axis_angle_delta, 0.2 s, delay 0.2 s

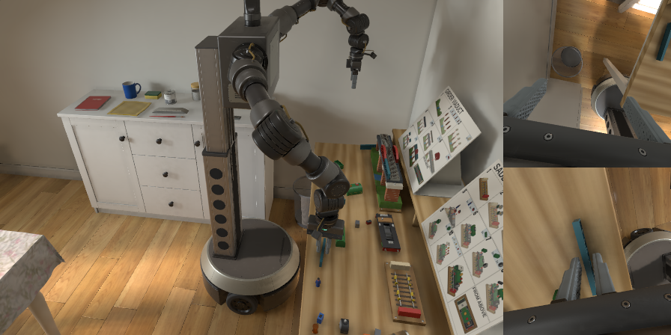R 371 -533 829, 0 0 -100, -100 10 0, 18. L 482 440 1060, 0 0 -100, 0 -100 0, 110. Base. Camera 327 -1422 1716, -17 82 -54, 98 19 -3

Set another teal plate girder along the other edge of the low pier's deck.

right position: -0.1 0.0 -0.1; rotation: -0.11 -0.97 0.21 0.1; gripper: 0.0
left position: 0.0 0.0 0.0
